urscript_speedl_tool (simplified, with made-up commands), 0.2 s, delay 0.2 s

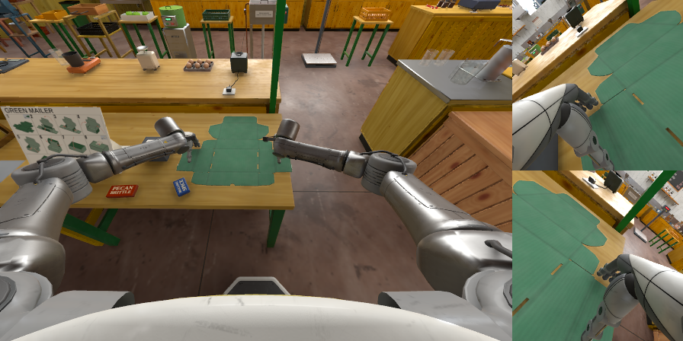R 107 634 613, 0 100 -9, 1 9 100, 104, tips 9 -10 133, 25 112 135, 6 113 135, -11 113 131. L -320 634 619, 0 100 -10, -2 -10 -100, 104, tips 9 10 133, 25 -112 135, 6 -113 135, -11 -113 131. Base. Head 0 52. Camera 1462, 0 79 62, 100 0 0

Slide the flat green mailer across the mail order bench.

right: speedl(in_tool([0.000, 0.000, 0.000, 0.00, 0.00, 0.00]), a=5)
right: rq_move(0)
right: set_thumb([0.000, 0.000, 0.000])
right: set_index([0.000, 0.000, 0.000])
right: set_middle([0.000, 0.000, 0.000])
right: set_ring([0.000, 0.000, 0.000])
left: speedl(in_tool([0.000, 0.003, -0.002, 0.00, 0.00, 0.00]), a=5)
left: rq_move(0)
left: set_thumb([0.000, 0.000, 0.000])
left: set_index([0.000, 0.000, 0.000])
left: set_middle([0.000, 0.000, 0.000])
left: set_ring([0.000, 0.000, 0.000])
set_base([0.000, 0.000, 0.00])
set_head([0.00, 0.00])
